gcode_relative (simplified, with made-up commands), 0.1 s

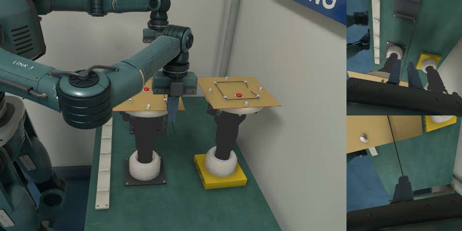R 508 -182 1066, -1 -11 -99, 100 0 -1, 0. L 509 193 1063, -1 -21 -98, 100 -1 -1, 17. Base. Camera 379 -857 1505, 16 83 -54, 99 -15 7

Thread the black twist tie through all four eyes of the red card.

T1 G91 G1 X0.0 Y0.0 Z0.0 A0.0 B0.0 C0.0 S0.4
T2 G91 G1 X1.0 Y-0.8 Z-7.0 A-1.0 B0.0 C0.0 S17.0
